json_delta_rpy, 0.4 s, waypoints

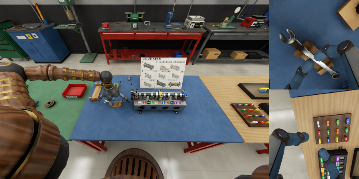R 500 -796 257, 0 0 -100, 74 -67 0, 39, tips 0 -29 179, 145 0 158, 0 29 178, -140 0 163. L 519 272 30, 0 0 -100, 99 17 0, 7, tips 0 13 162, 130 0 170, 0 -14 162, -130 0 170. Base. Head 10 48. Camera 112 12 691, 65 12 -75, 18 -98 0

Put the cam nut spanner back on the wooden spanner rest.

{"right": {"position": {"x": 0.0, "y": 0.2, "z": 0.2}, "rotation": {"roll": -0.1, "pitch": 0.1, "yaw": 0.0}, "thumb": {"thumb_x": 0.0, "thumb_y": 0.1, "thumb_z": 0.0}, "index": {"index_x": -0.2, "index_y": 0.0, "index_z": 0.2}, "middle": {"middle_x": 0.0, "middle_y": -0.4, "middle_z": -0.1}, "ring": {"ring_x": -5.6, "ring_y": 0.0, "ring_z": -5.6}}, "left": {"position": {"x": -0.5, "y": -0.1, "z": -11.8}, "rotation": {"roll": 0.1, "pitch": 0.0, "yaw": -0.5}, "grip": 0.00, "thumb": {"thumb_x": 0.0, "thumb_y": -2.0, "thumb_z": -1.3}, "index": {"index_x": -0.4, "index_y": 0.0, "index_z": 0.2}, "middle": {"middle_x": 0.1, "middle_y": 3.9, "middle_z": -2.5}, "ring": {"ring_x": -0.4, "ring_y": 0.0, "ring_z": -0.1}}, "base": {"forward": 0.2, "left": 0.0, "turn_left": 0.0}}
